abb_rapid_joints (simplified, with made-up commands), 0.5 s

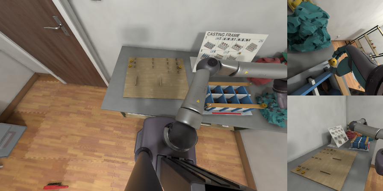R joints 18 76 -90 72 51 70 49, 316 -543 121, 2 1 -100, -71 -70 -2, 34, tips 15 22 124, 24 71 125, 6 71 125, -10 41 59, -22 40 54. Torso joints 606. Base. Camera 5 161 671, 44 6 -90, 14 -99 0
MoveAbsJ [18.2,76.5,-90.4,71.6,51.2,69.5,48.8], v10, fine, tool0;
g_MoveTo 34.5;
Set_thumb [14.9,21.8,124.4];
Set_index [24.2,71.3,125.4];
Set_middle [6.4,71.2,125.5];
Set_ring [-10.0,41.2,59.3];
Set_little [-21.6,39.7,54.2];
Set_torso [606.2];
Set_base [0.0,0.0,0.0];

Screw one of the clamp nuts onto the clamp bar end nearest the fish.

MoveAbsJ [24.3,50.5,-64.7,89.2,70.8,39.4,-38.6], v300, fine, tool0;
g_MoveTo 34.1;
Set_thumb [14.8,21.3,124.4];
Set_index [24.2,71.8,125.4];
Set_middle [6.4,71.4,125.4];
Set_ring [-9.9,40.7,64.5];
Set_little [-21.1,40.1,57.9];
Set_base [0.0,-0.1,0.0];
